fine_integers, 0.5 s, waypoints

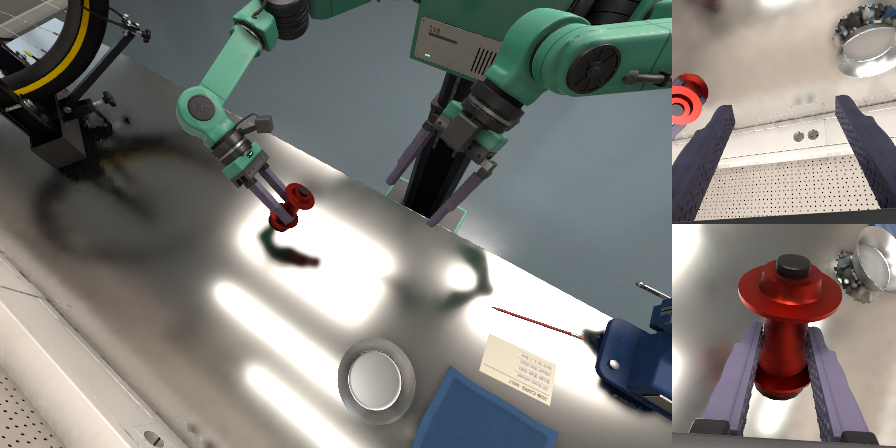R 574 -130 1058, 2 71 -70, 86 34 38, 33. L 492 73 1175, 55 -22 -81, 31 95 -5, 80. Camera 761 132 1574, -37 -29 -88, -57 82 -3
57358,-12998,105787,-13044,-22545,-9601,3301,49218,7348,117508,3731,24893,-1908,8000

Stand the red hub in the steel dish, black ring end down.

57136,-2886,107855,-15830,-15701,-11746,0,52246,5564,116318,4893,21946,-2569,8000
